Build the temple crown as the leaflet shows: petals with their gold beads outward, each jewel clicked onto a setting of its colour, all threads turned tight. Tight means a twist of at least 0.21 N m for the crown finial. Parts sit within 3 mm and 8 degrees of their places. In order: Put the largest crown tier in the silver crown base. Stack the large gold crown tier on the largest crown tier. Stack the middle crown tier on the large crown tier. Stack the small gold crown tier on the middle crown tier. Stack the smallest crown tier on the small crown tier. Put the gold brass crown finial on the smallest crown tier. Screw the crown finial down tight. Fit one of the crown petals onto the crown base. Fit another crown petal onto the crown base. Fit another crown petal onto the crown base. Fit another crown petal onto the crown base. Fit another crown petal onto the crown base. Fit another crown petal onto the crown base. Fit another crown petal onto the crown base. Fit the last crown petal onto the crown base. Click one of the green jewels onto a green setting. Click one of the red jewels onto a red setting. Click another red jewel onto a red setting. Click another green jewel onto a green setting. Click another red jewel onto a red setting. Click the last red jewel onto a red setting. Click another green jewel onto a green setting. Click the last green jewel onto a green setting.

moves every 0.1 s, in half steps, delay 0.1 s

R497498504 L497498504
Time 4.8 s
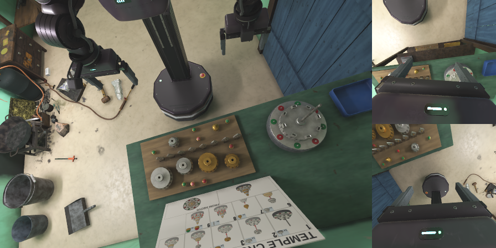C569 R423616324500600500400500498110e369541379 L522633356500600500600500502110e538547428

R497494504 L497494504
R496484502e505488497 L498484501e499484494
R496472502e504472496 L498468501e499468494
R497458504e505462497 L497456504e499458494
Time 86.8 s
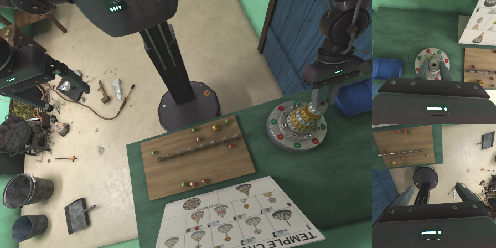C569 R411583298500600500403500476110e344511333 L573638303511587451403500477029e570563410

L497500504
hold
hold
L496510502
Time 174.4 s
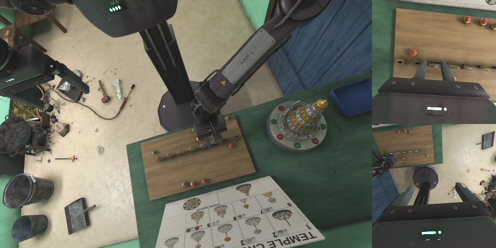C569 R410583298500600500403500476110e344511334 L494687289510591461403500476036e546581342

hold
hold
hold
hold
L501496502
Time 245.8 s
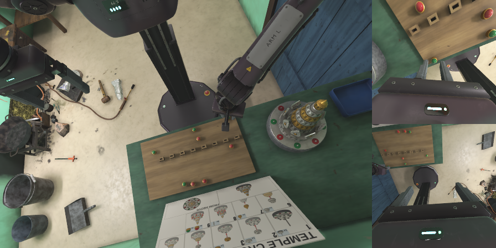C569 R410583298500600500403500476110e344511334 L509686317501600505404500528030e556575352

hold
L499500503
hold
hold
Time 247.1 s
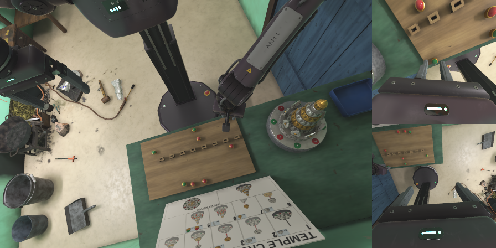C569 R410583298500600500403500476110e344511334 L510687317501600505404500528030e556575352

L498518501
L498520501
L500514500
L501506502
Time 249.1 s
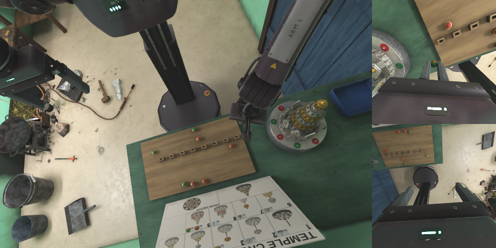C569 R410583298500600500403500476110e344511333 L528675303501600505403500525016e559566355

L586468443500494500500
L588472444499494498500
L591480445499496498500
L594490450499496498500
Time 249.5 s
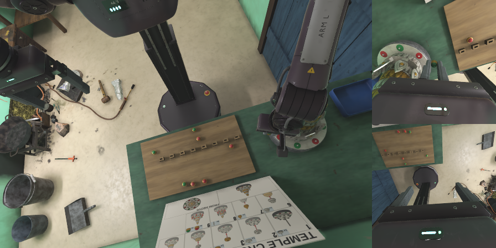C569 R410583298500600500403500476110e344511333 L548668290501600505402500521016e557564351

L590510461500496500500
L581528475
L557542493499498498500
L532548506
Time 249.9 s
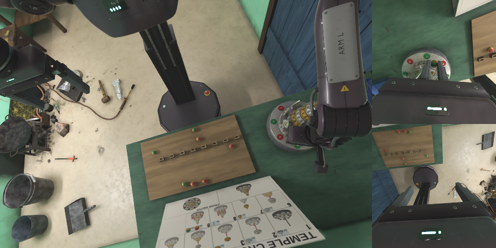C569 R411583298500600500403500476110e344511334 L566672282500600506402499519016e551570344

L513538512499498498500
L501522506
L497508504
L497502504
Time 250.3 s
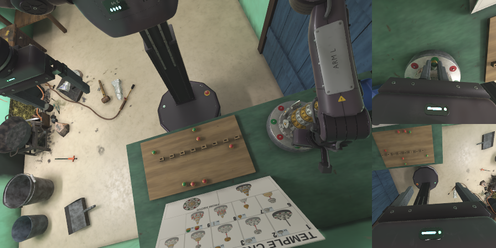C569 R411583298500600500403500476110e343511334 L569680283501600505402500518016e549573343

hold
hold
hold
hold
L496496504
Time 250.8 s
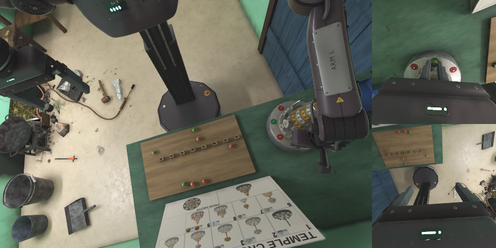C569 R411583298500600500403500476110e343511334 L569680283501600505402500518016e549574343

L496496506
hold
hold
hold
L496504502
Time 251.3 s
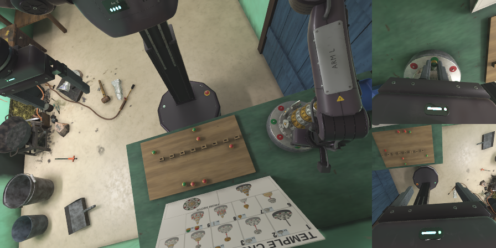C569 R411583298500600500403500476110e343511334 L569680284501600505402500518016e550573343

L495510503
L497512504
L499512503
L497512504
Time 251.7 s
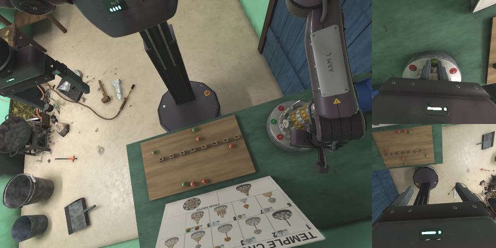C569 R410583298500600500403500476110e344511334 L569682284501600505402500518016e548575342

L497514504
hold
hold
L498508505
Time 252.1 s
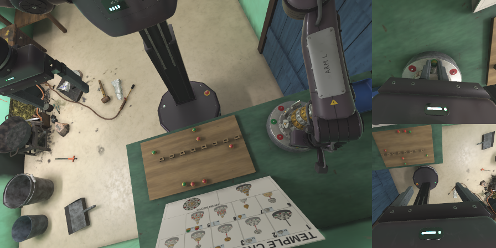C569 R410583299500600500403500476110e344511333 L569683283501600505402500518016e547576342

L498504505
L498498505
L498494505
hold
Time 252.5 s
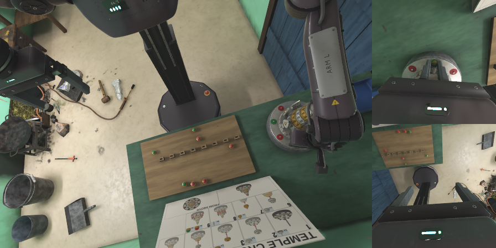C569 R411584298500600500403500476110e344511333 L569683283501600505402500518016e548575343

hold
L497494504500500500510
L497494504500500500508
hold
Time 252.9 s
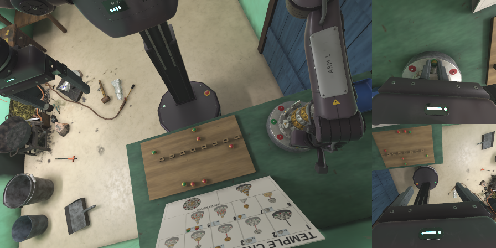C569 R411583298500600500403500476110e343511334 L569683283501600505402500518016e549575343

hold
hold
hold
L497494504
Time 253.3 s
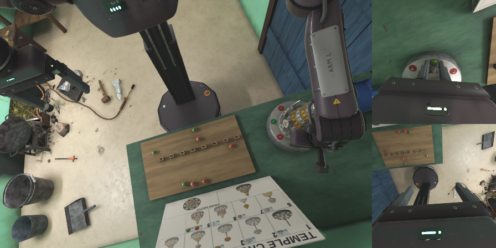C569 R410583298500600500403500476110e343511334 L569682284501600505402500518024e549575343

L497478499
L495460494
L476448492502498499500
L455446496502496499500
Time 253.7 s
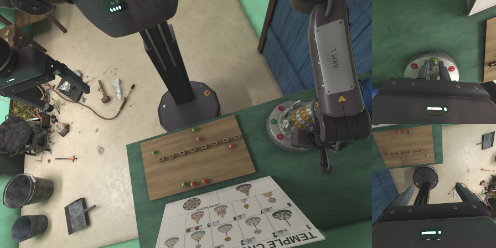C569 R411583298500600500403500476110e344511333 L567675282501600506402500517024e550571343

L431458501502496499500e504468498
L411474507504494500506e495480494
L400488510504494500500
L398500511504492500500
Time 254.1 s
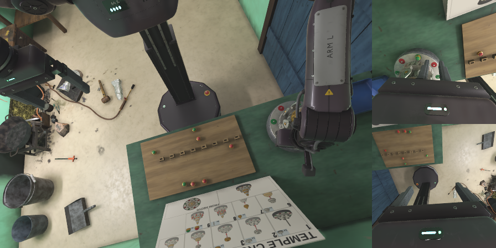C569 R410583298500600500403500476110e344511334 L549669282501600508401500513024e551566344

L399508513504492500500
L399514513504492500500
L402520514504492500500
L404528515504492500500
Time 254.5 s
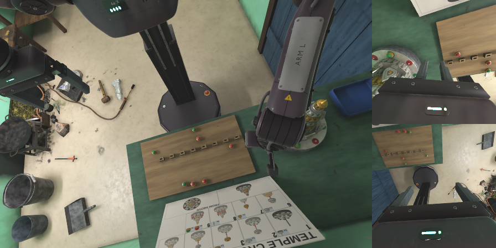C569 R410583298500600500403500476110e344511334 L527672285501599511400500507030e547569340

L411538514504494500500
L423546512503496501500
L449548510502496499500
L474544506
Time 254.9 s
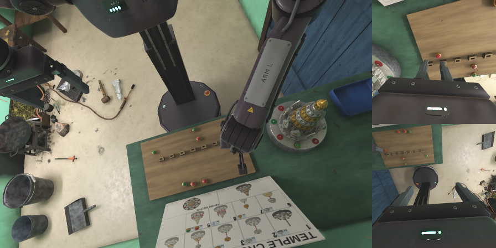C569 R410584298500600500403500476110e344511334 L511682287501599514400500503030e539576335

L492530502500498500500
L499518503
L501508502
L500502504
